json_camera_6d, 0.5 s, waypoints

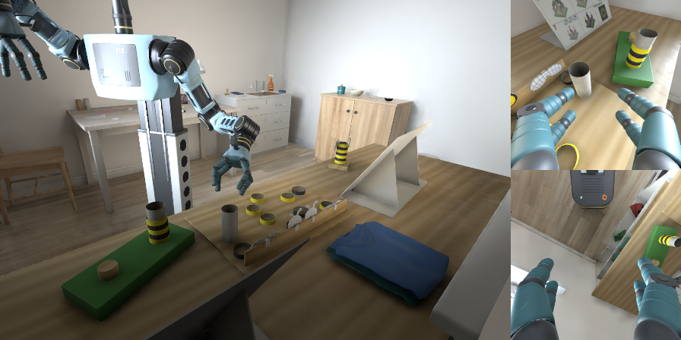R -599 -242 672, -3 92 39, 95 15 -28, 112, tips 19 -66 131, 19 66 131, -19 66 131, -19 -66 131. L -79 49 797, -23 85 -47, -96 -13 24, 58, tips 19 37 131, 19 -37 131, -19 -37 131, -19 38 131. Base. Camera 478, 3 -92 -39
{"right": {"position": [-0.599, -0.242, 0.672], "rotation": [0.319, -0.361, 0.876, 0.947, 0.148, -0.284], "gripper": 0.112, "thumb": [0.019, -0.066, 0.131], "index": [0.019, 0.066, 0.131], "middle": [-0.019, 0.066, 0.131], "ring": [-0.019, -0.066, 0.131]}, "left": {"position": [-0.079, 0.049, 0.797], "rotation": [-0.143, -0.504, -0.851, -0.963, -0.128, 0.238], "gripper": 0.058, "thumb": [0.019, 0.037, 0.131], "index": [0.019, -0.037, 0.131], "middle": [-0.019, -0.037, 0.131], "ring": [-0.019, 0.038, 0.131]}, "base": [0.000, 0.000, 0.000]}

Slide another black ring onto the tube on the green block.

{"right": {"position": [-0.599, -0.242, 0.671], "rotation": [0.319, -0.360, 0.877, 0.947, 0.148, -0.284], "gripper": 0.112, "thumb": [0.019, -0.066, 0.131], "index": [0.019, 0.066, 0.131], "middle": [-0.019, 0.066, 0.131], "ring": [-0.019, -0.066, 0.131]}, "left": {"position": [0.085, 0.033, 0.934], "rotation": [0.029, -0.492, -0.870, -1.000, -0.022, -0.020], "gripper": 0.058, "thumb": [0.019, 0.038, 0.131], "index": [0.019, -0.037, 0.131], "middle": [-0.019, -0.038, 0.131], "ring": [-0.019, 0.038, 0.132]}, "base": [0.000, 0.000, 0.000]}
